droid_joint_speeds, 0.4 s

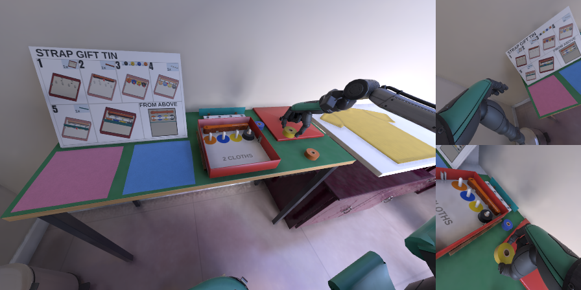R joints 96 100 -80 104 97 -55 -8, 489 -485 83, 0 0 -100, 98 19 0, 28, tips 14 17 124, 15 75 125, 7 45 63, -10 42 56, -22 42 51. L joints 105 67 -37 108 82 -112 32, 462 330 349, 0 0 -100, -100 0 0, 96, tips 15 12 123, 21 -106 124, 4 -106 125, -13 -107 122, -28 -104 102. Torso joints 153. Base. Head -22 30. Camera 191 -34 396, 65 -33 -69, -37 -93 9

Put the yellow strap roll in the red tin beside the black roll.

[-0.08, -0.45, 0.13, 0.19, -0.60, -0.09, 0.94, 0.87, 0.000, 0.000, 0.000, 0.000, 0.000, 0.000, 0.000, 0.000, 0.000, 0.000, 0.000, 0.000, 0.000, 0.000, 0.000, 0.00, 0.00, 0.00, 0.00, 0.00, 0.00, 0.00, 0.00, 0.000, 0.000, 0.000, 0.000, 0.000, 0.000, 0.000, 0.000, 0.000, 0.000, 0.000, 0.000, 0.000, 0.000, 0.000, 0.000, 0.000, 0.000, 0.000, 0.00, 0.00]
